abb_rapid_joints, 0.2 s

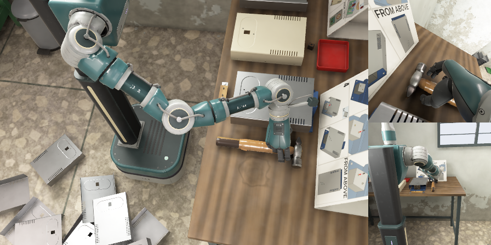R joints 55 19 -56 57 13 -97 122, 681 -226 30, 21 0 -98, -1 -100 0, 54, tips 15 13 124, 24 81 125, 6 82 125, -10 40 66, -22 39 60. Torso joints 772. Base. Camera 580 -734 1244, -19 41 -89, 97 20 -12
MoveAbsJ [54.9,18.8,-55.7,56.9,13.5,-96.5,121.7], vmax, fine, tool0;
g_MoveTo 53.9;
Set_thumb [15.0,12.6,124.0];
Set_index [23.8,81.1,125.2];
Set_middle [6.3,81.7,125.1];
Set_ring [-9.8,40.0,66.5];
Set_little [-21.7,38.7,59.8];
Set_torso [772.4];
Set_base [0.0,0.0,0.0];

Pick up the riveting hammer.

MoveAbsJ [55.3,19.2,-57.5,56.5,15.0,-95.7,122.7], vmax, fine, tool0;
Set_thumb [15.1,12.3,124.0];
Set_index [23.8,81.7,125.2];
Set_middle [6.5,81.4,125.1];
Set_ring [-9.8,40.0,66.6];
Set_little [-21.5,38.6,59.7];
Set_torso [771.6];
